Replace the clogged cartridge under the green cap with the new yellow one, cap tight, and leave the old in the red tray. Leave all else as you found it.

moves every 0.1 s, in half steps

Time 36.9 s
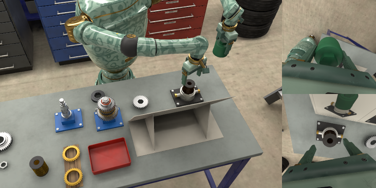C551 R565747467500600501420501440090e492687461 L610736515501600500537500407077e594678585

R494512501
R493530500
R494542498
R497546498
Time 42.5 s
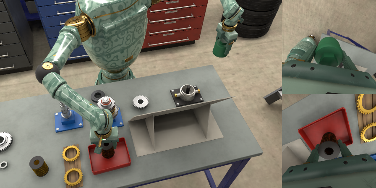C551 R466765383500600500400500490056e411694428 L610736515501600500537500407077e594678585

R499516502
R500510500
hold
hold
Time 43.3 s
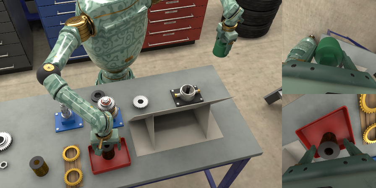C551 R467768383500600500400500491090e412696428 L610736515501600500537500407077e594678585

hold
R499488502
R499470502
R496448499500502500500
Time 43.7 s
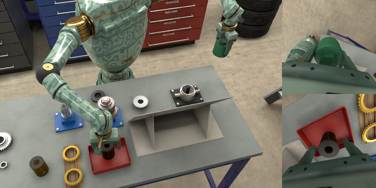C551 R466765383501600500400501491090e411695428 L610736515501600500537500407077e594678585

R488428497500510500500
R462428492500522500500
R424446481500536500500
R396468472502546501500
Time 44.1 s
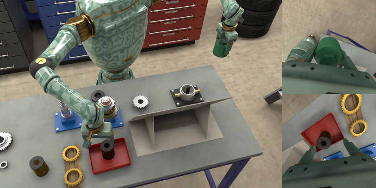C551 R458751381501600500400501508090e404690431 L610736515500600500537500407077e594678585

R386484470502550501500
R384494469502550501500
R384498469500548500500
R386504470500548500500
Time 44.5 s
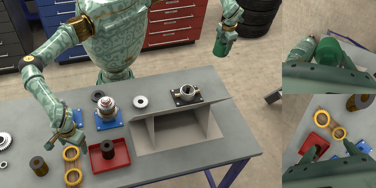C551 R432748374501600500410501544090e393692435 L610736515500600500537500407077e594678585

R387508469500548500500
R391510469502548501500
R397512471502544501500
R413514476499536502500
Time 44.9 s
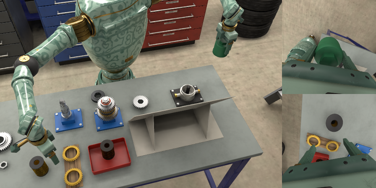C551 R408750368501600501431500573090e388694437 L610736515501600500537500407077e594678585

R433512482499528502500
R457508489499520502500
R482504495
hold
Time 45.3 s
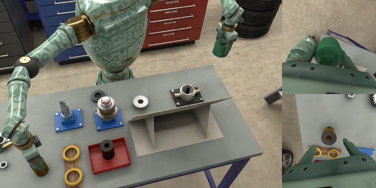C551 R398752365501600500443500582090e388695437 L610736515501600500537500407077e594678585

R500498500
hold
hold
R492514497
R486530493
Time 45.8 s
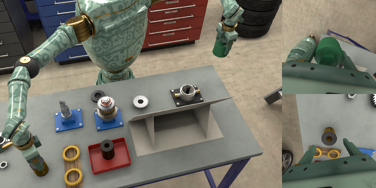C551 R397754365500600500443500582090e389695437 L610736515501600500537500407077e594678585

R489542495
R494546498
R498542499
R500536500
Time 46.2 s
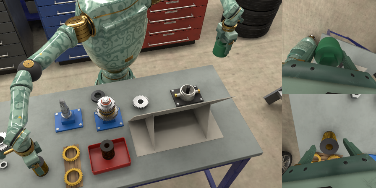C551 R396763364500600500443500582090e391698436 L610736515501600500537500407077e594678585

R500528500
R500518500
R499508502
R499502502
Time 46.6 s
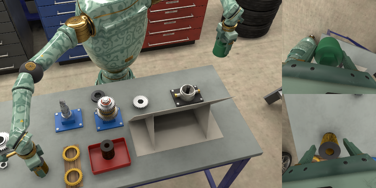C551 R396768364500600500443500582090e391700435 L610736515501600500537500407077e594678585

hold
hold
R499500502500500500460
R499500502500500500460
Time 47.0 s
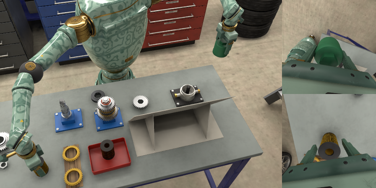C551 R396768364500600500443500582066e391700435 L610736515501600500537500407077e594678585

R499498502500500500460
R500498500500500500460
R500496500500500500490
R500478500500500500490
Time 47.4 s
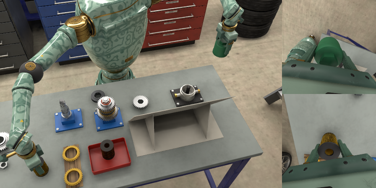C551 R396767364500600500443500582057e391700435 L610736515501600500537500407077e594678585

R501454503500500500490
R511420509
R522394517
R538388530
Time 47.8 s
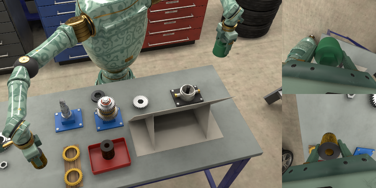C551 R399749366500600499443501582057e388695438 L610736515501600500537500407077e594678585

R556398539
R572412547e488474511 Le498500499
R582424554
R590434559
